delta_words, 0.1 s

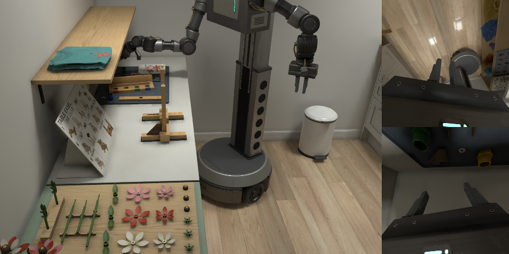R -478 825 2278, -78 59 21, -5 27 -96, 86. L 477 664 1449, 6 100 8, -88 2 47, 20. Base. Camera 1734, 0 51 86, 100 -1 0

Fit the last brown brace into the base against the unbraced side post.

R left 29 down 28 away 24 tipnear 8 cw 1 tipright 13 B500500500
